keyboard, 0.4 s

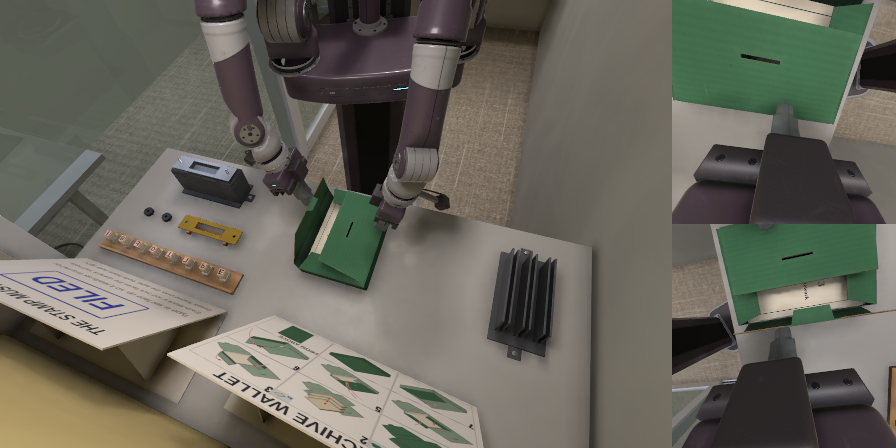R -133 642 491, 36 92 -11, -33 1 -94, 0. L 31 676 435, -25 96 8, 35 1 94, 0. Base. Camera 722, -9 83 55, 99 11 0

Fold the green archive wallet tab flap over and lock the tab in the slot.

R> d2 f2 s1
